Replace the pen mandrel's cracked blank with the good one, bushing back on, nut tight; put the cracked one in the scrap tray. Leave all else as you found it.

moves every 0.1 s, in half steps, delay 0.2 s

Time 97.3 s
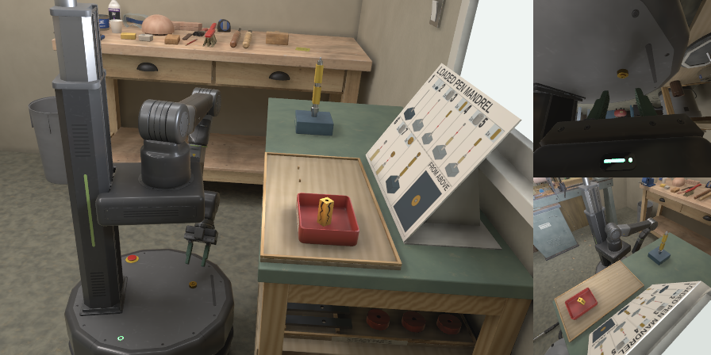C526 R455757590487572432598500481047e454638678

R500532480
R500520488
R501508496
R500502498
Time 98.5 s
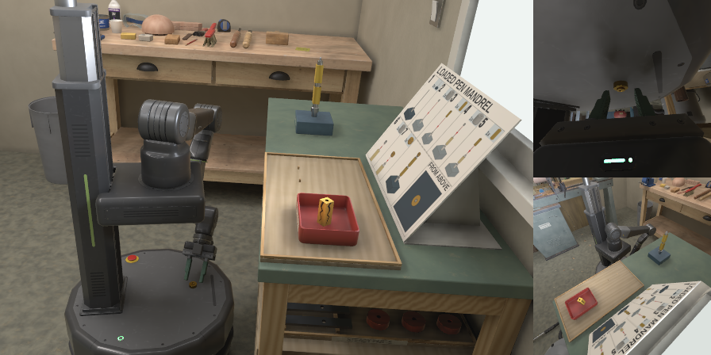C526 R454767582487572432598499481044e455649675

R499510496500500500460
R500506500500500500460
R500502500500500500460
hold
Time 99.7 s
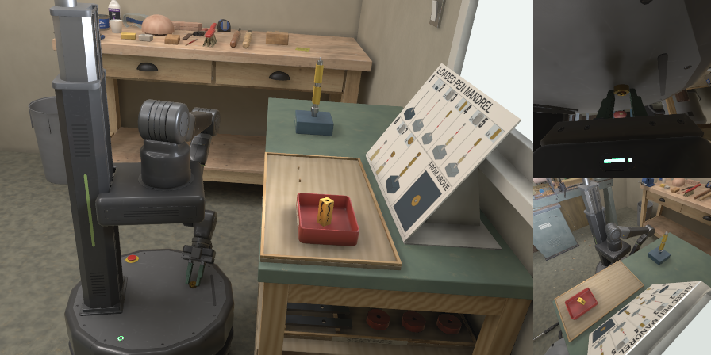C526 R454769581488572431598499481027e454652674

R507468523
R508462529502502502500
R508456541504502499500
R508452553508500498500
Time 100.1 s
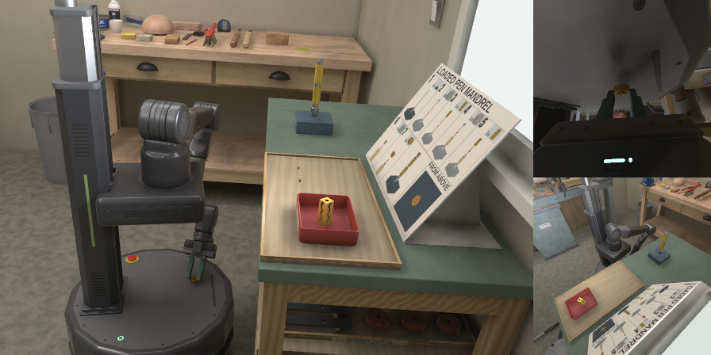C526 R455763586487573433598501481027e456644676

R512444569512500498500
R514438581516500497500
R515434589518500497500
R515434589518500497500
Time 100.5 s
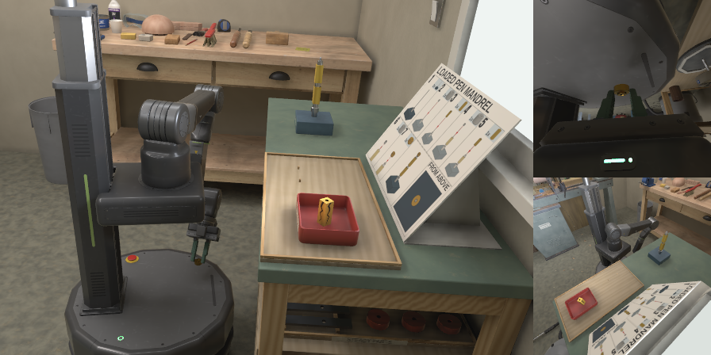C526 R457752600488578439598500481027e456625679

R515432587518500497500
R515430585518500497500
R514426583518500497500
R512422579518500497500
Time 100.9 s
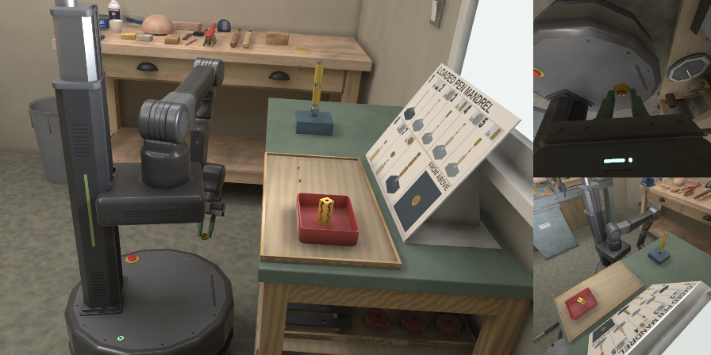C526 R461737619490586450598500481027e456600678

R508418574518500497500
R508414572518500498500
R507410566518500498500
R506406560520500496500
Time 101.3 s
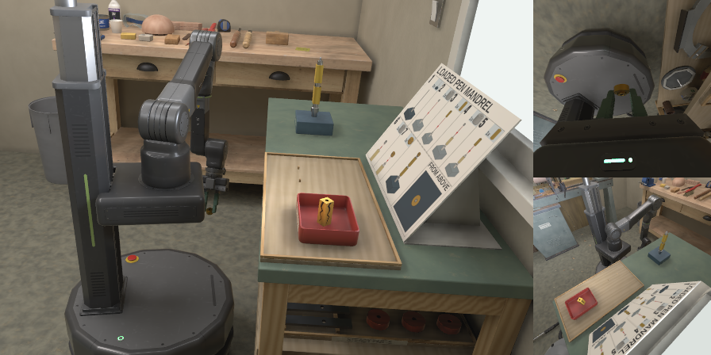C526 R463720635492592462598500481027e454575672

R503404555520500496500
R502402551518500497500
R501400549518500497500
R500396543518500497500
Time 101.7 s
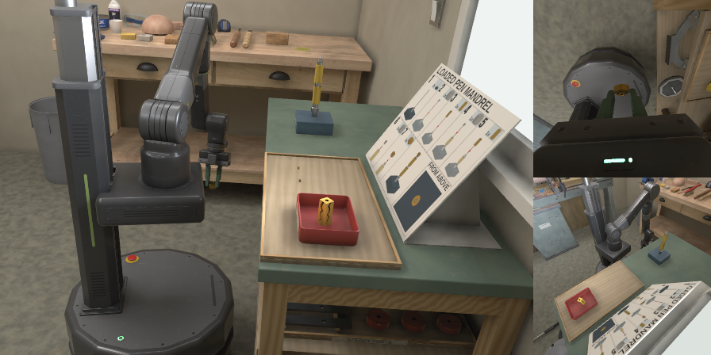C526 R464699647495597475598500481027e450552658

R500396539518500497500
R501394536518502497500
R504394532518502497500
R508392529520502496500
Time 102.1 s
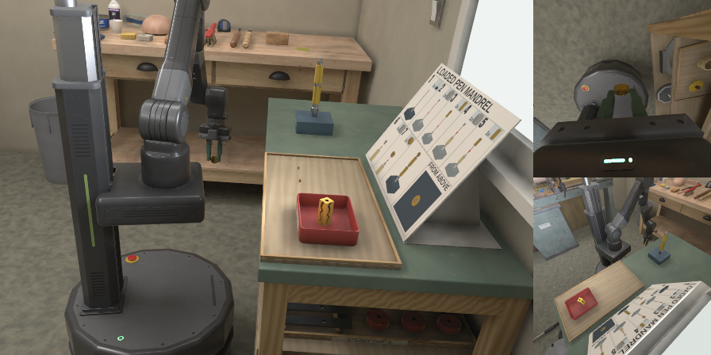C526 R464674657498599489598500480027e446532639

R509392525520504496500
R510390520520504496500
R513390516520506496500
R514390511520506496500
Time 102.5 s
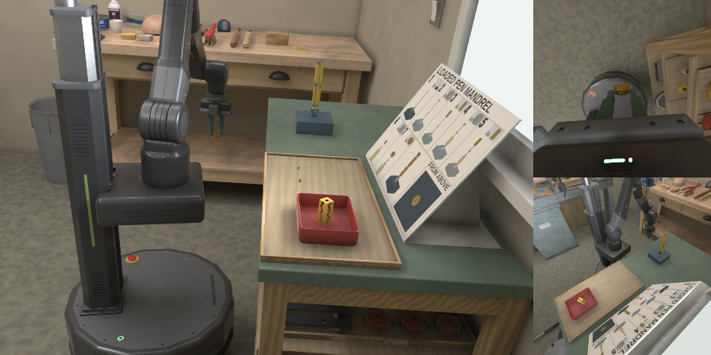C526 R466651662501600504597500478027e442518616

R518390507520506496500
R521390502519506494500
R526390497519508494500
R535394493521510494500
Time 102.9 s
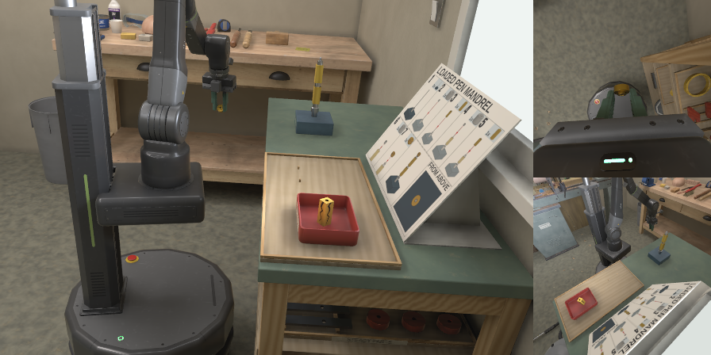C526 R470630663504599517596500474027e439510591

R550404486521510494500
R565414479521512494500
R582432470521514492500
R593452463519514492500
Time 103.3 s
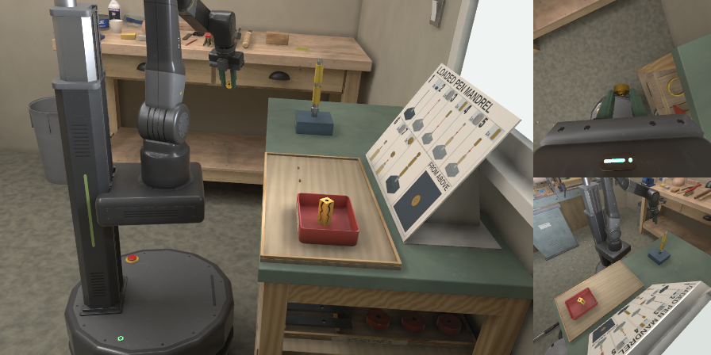C526 R480609661510595531594501467027e435509572

R600474460517514493500
R604490457515514491500
R605500455513514491500
R605506455513514491500
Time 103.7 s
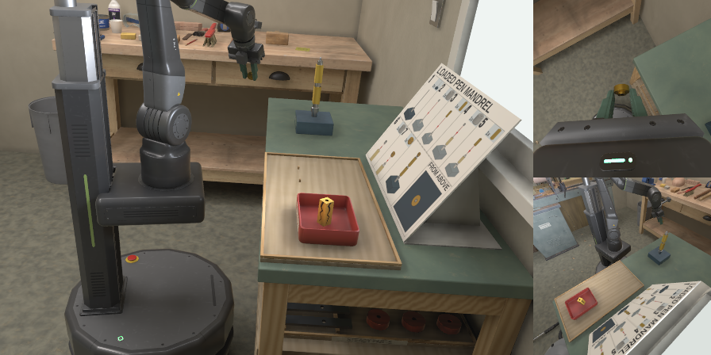C526 R503602651520588543590501456027e432509567

R602514457513514493500
R594524461511514494500
R581536468509512492500
R566546475507510493500
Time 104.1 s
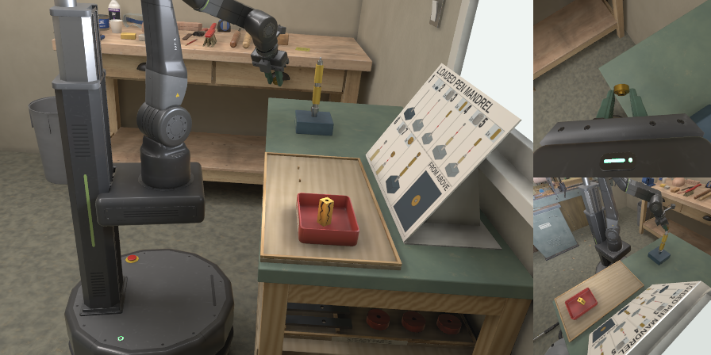C526 R523606642528583548585501448027e436509574

R553552479507508495500
R544554483507506496500
R530542488505504497500
R519526492502504498500
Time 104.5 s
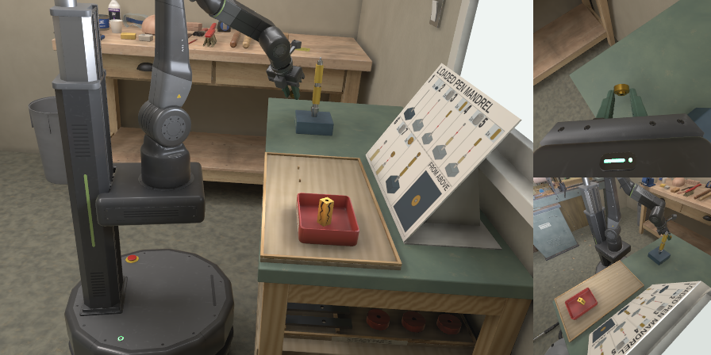C526 R534616638534579551583501444027e447510581

R507510496
hold
hold
hold
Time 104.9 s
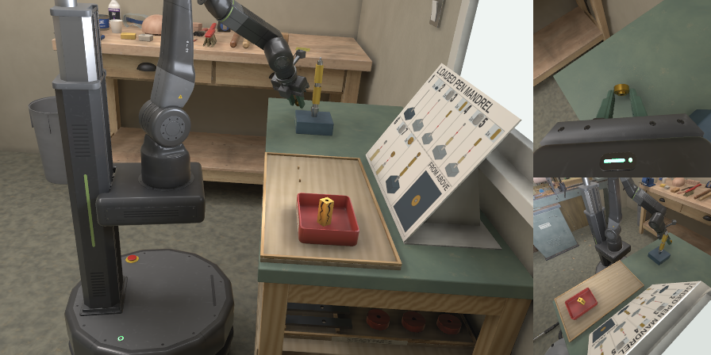C526 R536619638535579550582500443027e450510583

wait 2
R496508503504498497500
R493518505505498497500
R495520503504500497500
R496514501502500498511
R498508500
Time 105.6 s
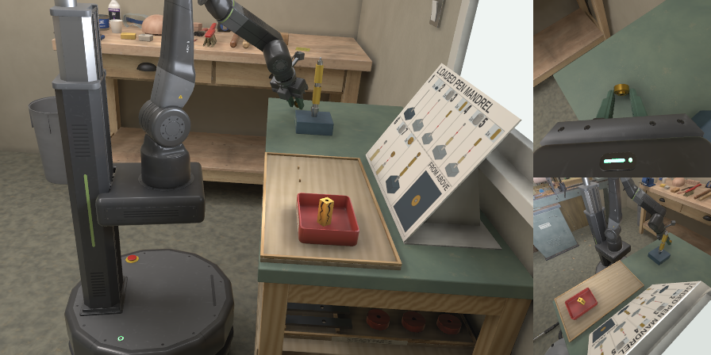C526 R535622639536577552582500443027e452511584

hold
hold
hold
hold
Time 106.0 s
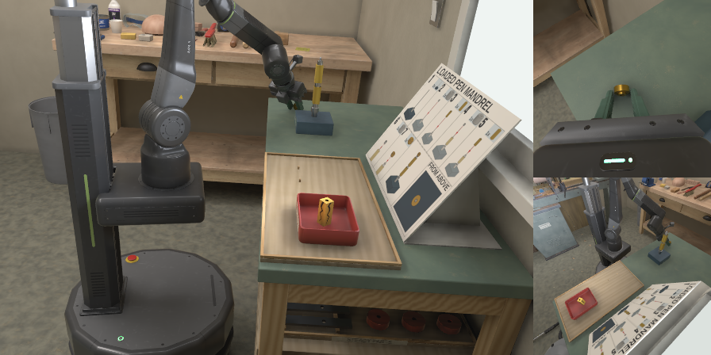C526 R535623639536577553582500443038e452511584

hold
R500500500496500503500
R500500500493500505500
R500498502486500511500
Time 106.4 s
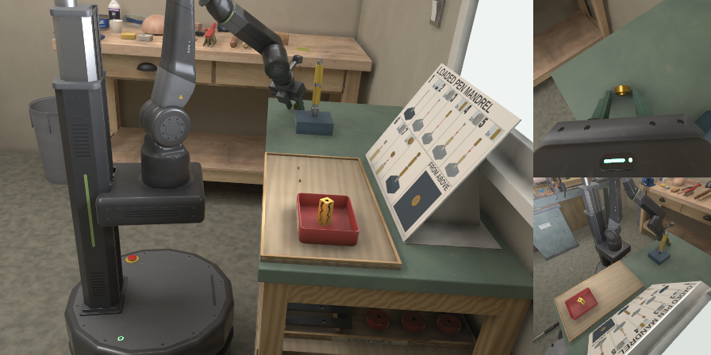C526 R535623639536578552582500443038e452511584

R501498504477500517500
R501496504464500523500
R502494502455500529500
R502492502451500532500
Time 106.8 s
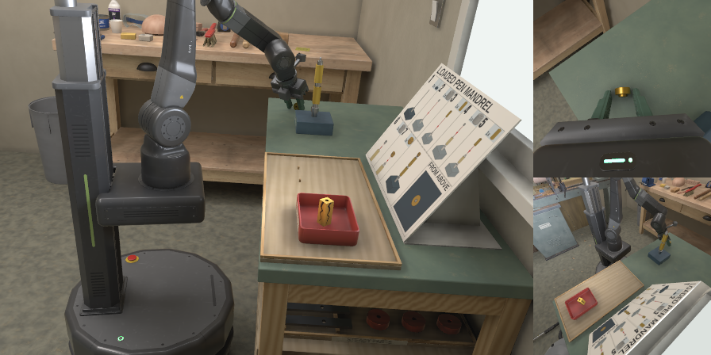C526 R535623639528587542583501444038e454512587

R502492502451500532500
R502494502451500532500
R502498502450500534500
R500502502450500534500
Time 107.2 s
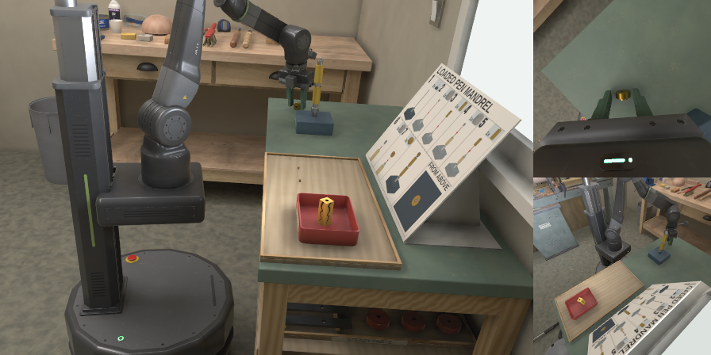C526 R536621640506600508582500443038e464516598

R501504504450500534500
R500502502451500532500
R500500502457500531500
R500500502466500525500
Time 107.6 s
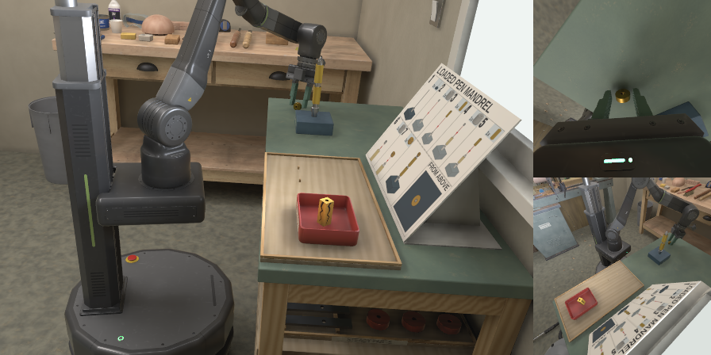C526 R536621641478592468582500443038e479527615

R498500500475498519500
R498498498484498511500
R498498498491500506500
hold
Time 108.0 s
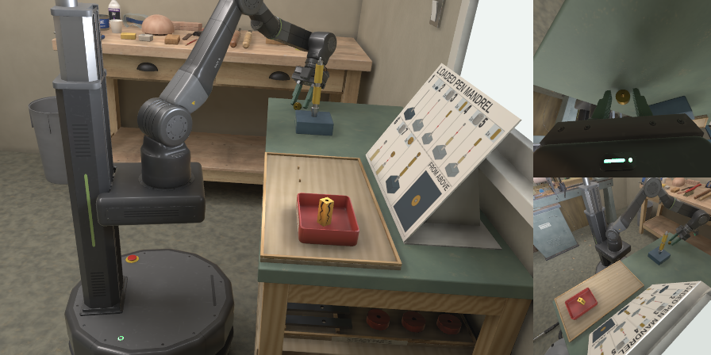C526 R537621641466580451583500444038e486536624

hold
hold
hold
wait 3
R497498496
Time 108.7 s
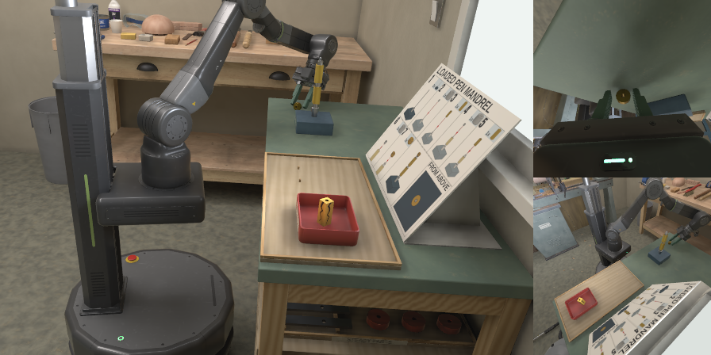C526 R536621641465579450582500443038e487537624

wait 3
R496502493
R495504485500500500462
hold
R497500495
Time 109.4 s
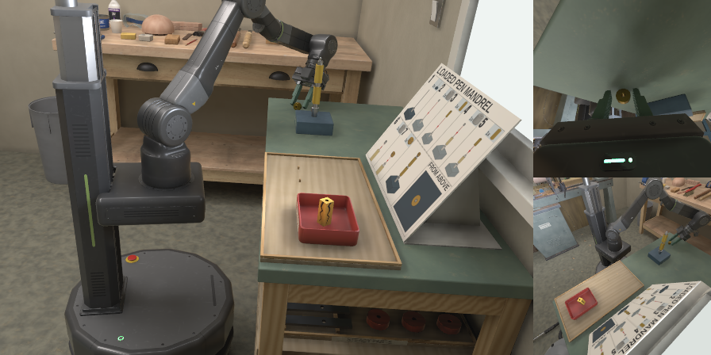C526 R536622640465579450582500443038e487536623

hold
hold
hold
R500498498
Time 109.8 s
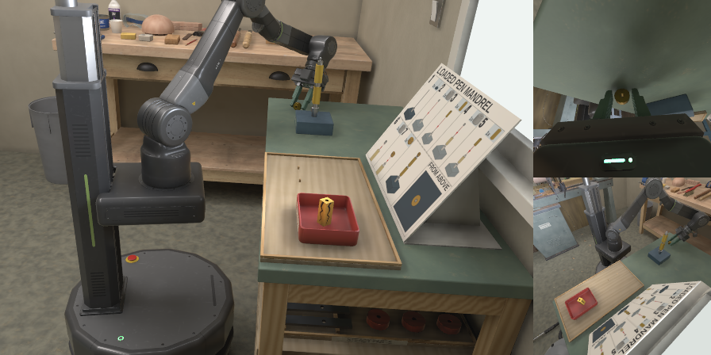C526 R536622639465579449582500443027e487536623

R500490498502500500500
R499484496505500497500
R497484496516500489500
R498488498527500480500
R500490498540500474500
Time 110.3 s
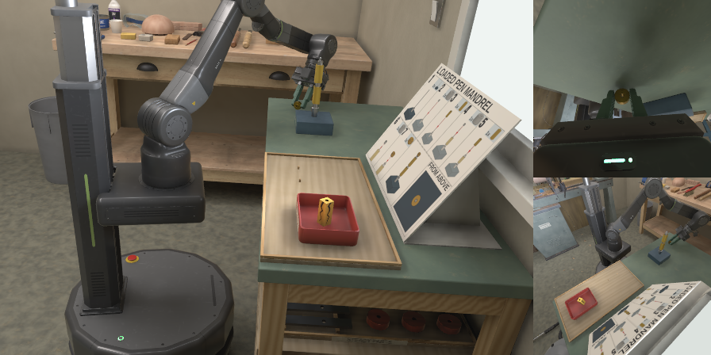C526 R536620639467581452582500443027e484533621

R500492498547500468500
R500490500550500466500
R500488502552500465500
R500492500552500465500
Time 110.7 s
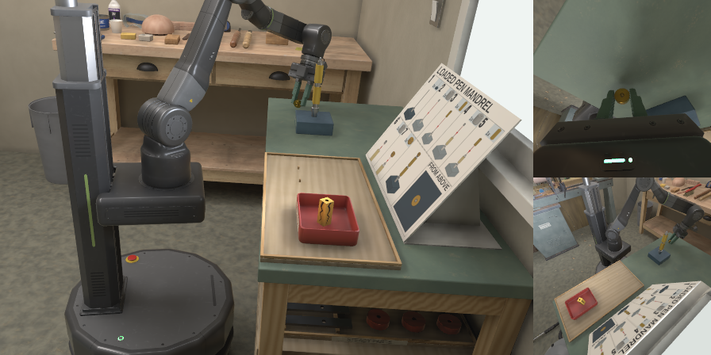C526 R536619639488598482582500443027e472521607

R500498498552500465500
R498502500552500465500
R500502500550500466500
R500502498539502472500
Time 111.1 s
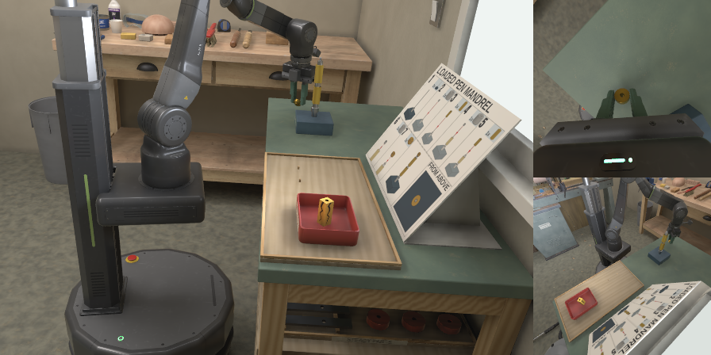C526 R536618640510598516583500444027e458513592

R500502498529502480500
R498502500524500485500
R498500498524498485500
R500500498520500488500
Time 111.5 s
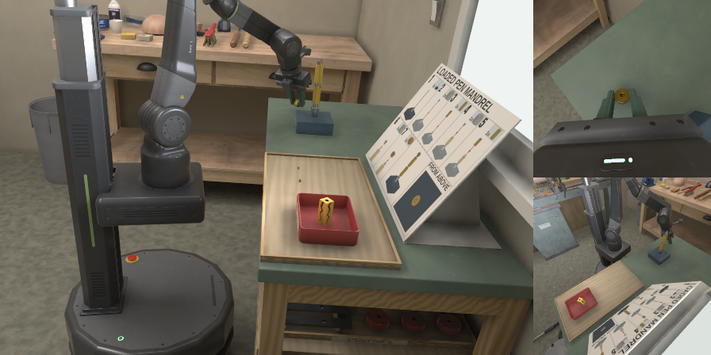C526 R536619640528587541582500443027e452511585

R500502498515500491500
R500504498511500492500
R498504498511500492500
R498506498509500494500
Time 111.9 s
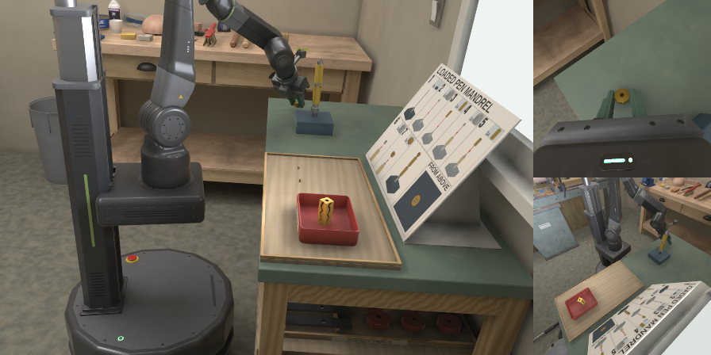C526 R536619640535578551582500443027e451511583

R500510498505500497520
hold
hold
hold
